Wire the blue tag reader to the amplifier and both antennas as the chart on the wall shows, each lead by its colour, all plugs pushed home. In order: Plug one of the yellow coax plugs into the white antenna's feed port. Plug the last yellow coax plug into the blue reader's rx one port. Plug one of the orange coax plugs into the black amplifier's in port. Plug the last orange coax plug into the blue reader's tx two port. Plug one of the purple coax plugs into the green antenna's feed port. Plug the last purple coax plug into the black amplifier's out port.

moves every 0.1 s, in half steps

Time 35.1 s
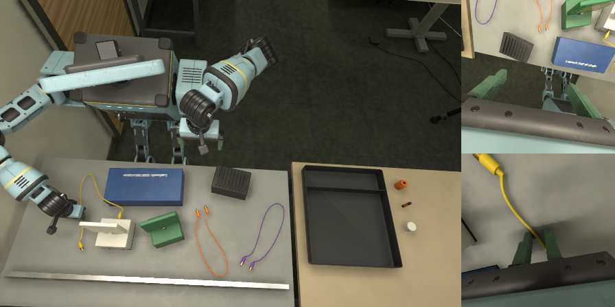C564 R349808312500600500400500503030e297717356 L480703353499600500400499500110e523664415

hold
hold
R502492494500496500500
R504480489500492500500
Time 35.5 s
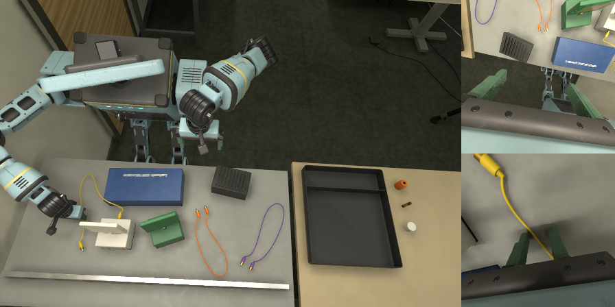C564 R349807311500600501400500501036e297717356 L480703353499600500400499500110e523664415

R506466477500486500500
R509458465500480500500
R510462448498474499500
R512470432498470499500
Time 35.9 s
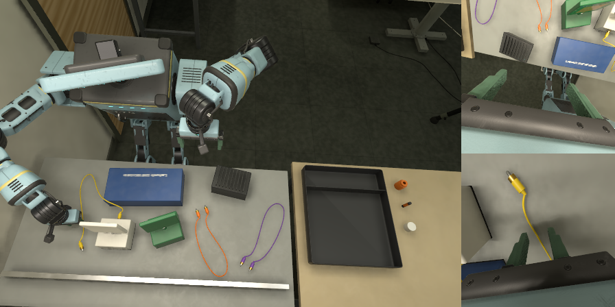C564 R351799302501600500401501485036e301715354 L480703354499600500400499500110e523664415

R512478421500468500500
R513482418499466502500
R511486429499472502500
R508490450500480500500
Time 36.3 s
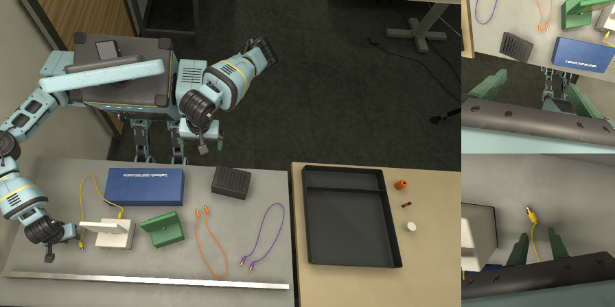C564 R353796286500600501407500464036e312719349 L480703353499600500400499500110e523664415

R503494474498488499500
R502498490
hold
hold
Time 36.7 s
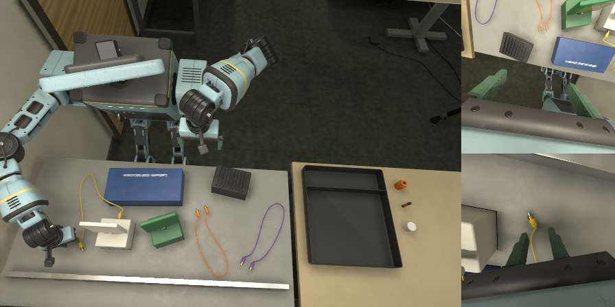C564 R353795284500600500408501461036e315720347 L480703354499600500400499500110e523664415

R504512499
R510526497500498500500
R516542497499496502500
R516550497499496502500
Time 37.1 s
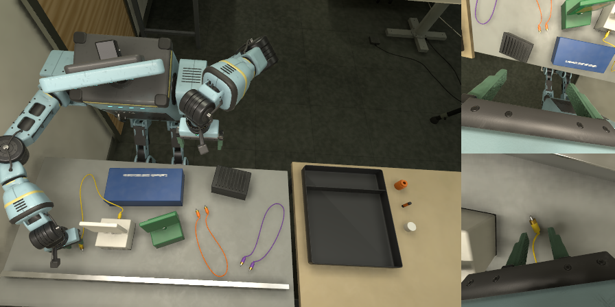C564 R356802283500600500409500459036e318723347 L480703353499600500400499500110e523664415

R511548500500496500500
R503538499e512516496
R501524498
R500512500
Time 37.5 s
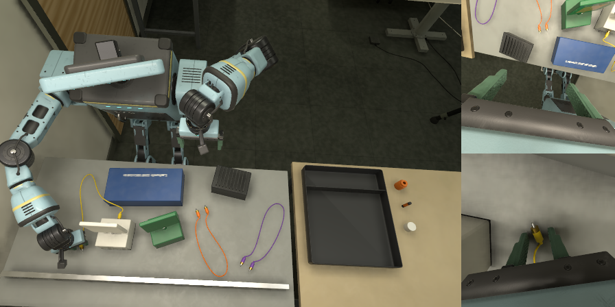C564 R357809283500600500409500458036e321727346 L480703353499600500400499500110e523664415

hold
R500502500
hold
R500500500500500500464
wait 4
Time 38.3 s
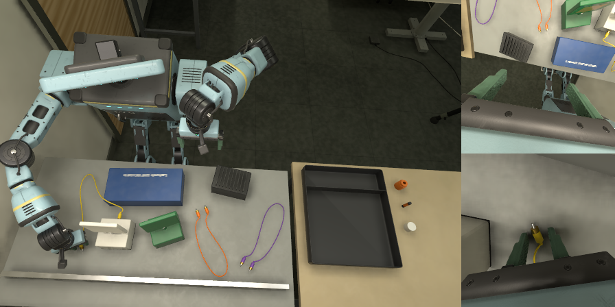C564 R357809283500600500409500458036e321728346 L480703353499600500400499500110e523664415

hold
hold
hold
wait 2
R500492500500502500500
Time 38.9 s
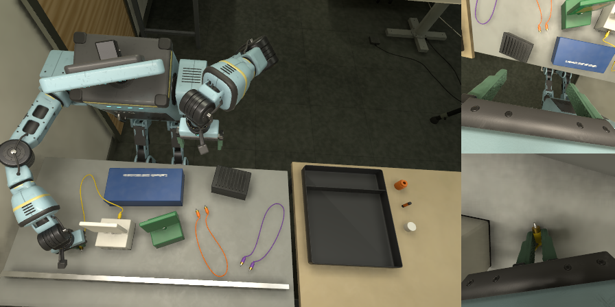C564 R357809283500600500409500458013e321728346 L480703353499600500400499500110e523664415

R499480502500506500500
R497462503500510500500
R492448505500516500500
R488440509500524500500
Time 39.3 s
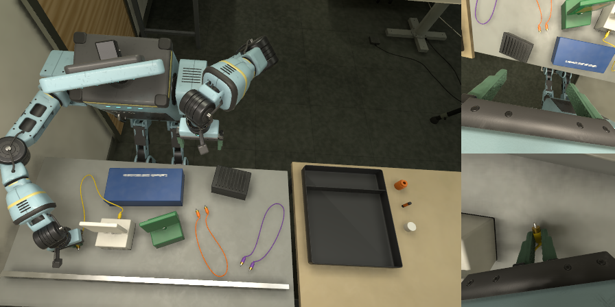C564 R356802284500600500406500465013e318723346 L480703353499600500400499500110e523664415

R484440513500532500500
R486442516502534501500
R486448516502532501500
R490460511500524500500
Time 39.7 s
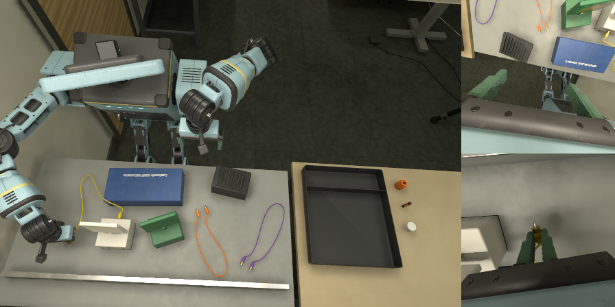C564 R353789287500600500401500488013e312715349 L480703354499600500400499500110e523664415

R491474507500514500500
R497488503500506500500
hold
hold
hold
